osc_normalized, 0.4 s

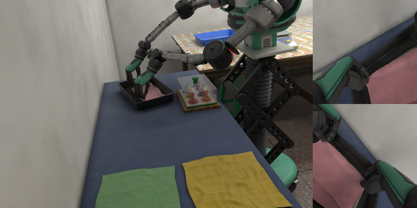R 606 -215 51, -2 5 -100, 90 44 1, 0, tips 15 40 124, 21 54 125, 4 54 125, -12 48 122, -28 50 109. L 574 -17 53, 1 -2 -100, -97 -24 -1, 1, tips 15 -40 123, 21 -53 125, 4 -59 124, -12 -52 122, -28 -54 109. Base. Camera 585 1233 608, -5 -90 -44, -99 11 -11

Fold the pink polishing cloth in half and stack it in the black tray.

[0.003, 0.001, -0.008, 0.000, 0.000, 0.000, 1.00, 0.000, 0.000, 0.000, 0.000, 0.000, 0.000, 0.000, 0.000, 0.000, 0.000, 0.000, 0.000, 0.000, 0.000, 0.000, 0.004, 0.000, -0.014, 0.000, 0.000, 0.000, 0.99, 0.000, 0.000, 0.000, 0.000, 0.000, 0.000, 0.000, 0.000, 0.000, 0.000, 0.000, 0.000, 0.000, 0.000, 0.000, 0.000, 0.000, 0.000]
